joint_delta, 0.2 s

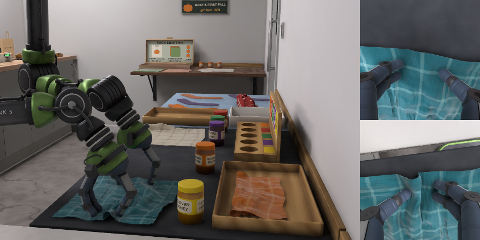R joints -20 -20 113 -16 -57 -154, 384 -134 16, -1 0 -100, -100 2 1, 36, tips 0 -24 144, 12 30 146, -12 27 146. L joints -34 -14 108 -23 -62 -142, 391 57 17, -1 0 -100, 100 -1 -1, 62, tips 0 41 146, 12 -36 147, -12 -40 147. Torso joints 682. Base. Camera 675 -931 399, -16 96 -21, 99 16 0

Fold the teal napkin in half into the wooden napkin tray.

R500500497498506502489t500504499i500492499m500494499 L502499499503501497484t500491499i500509499m500507500
